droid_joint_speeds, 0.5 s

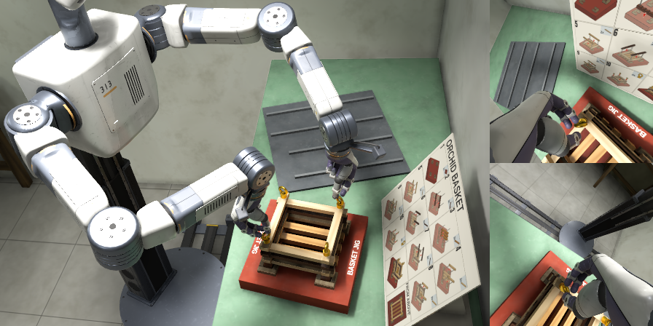R joints 76 23 -89 91 -93 88 52, 517 -53 200, 44 18 -88, -86 -19 -47, 7, tips 15 37 123, 23 61 124, 6 56 122, -9 40 61, -21 39 55. L joints 92 19 -115 64 -82 78 -51, 636 135 199, -9 -46 -88, -4 -88 47, 12, tips 15 -34 124, 23 -61 125, 6 -60 123, -10 -40 64, -21 -40 57. Torso joints 842. Base. Camera 968 -680 1198, -43 57 -70, 86 49 -12

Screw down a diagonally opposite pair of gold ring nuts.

[0.16, -0.01, -0.17, -0.01, -0.13, 0.09, -2.03, 0.83, 0.000, -0.013, 0.002, 0.000, 0.003, 0.003, 0.000, 0.014, 0.006, 0.000, 0.000, 0.007, 0.000, 0.000, 0.007, 0.05, -0.03, -0.04, -0.01, 0.41, -0.05, 1.98, 0.82, 0.000, 0.004, 0.002, 0.002, -0.004, 0.000, 0.000, -0.005, 0.002, 0.000, 0.000, 0.002, -0.001, 0.000, 0.002, -0.001, 0.000, 0.000, 0.000]
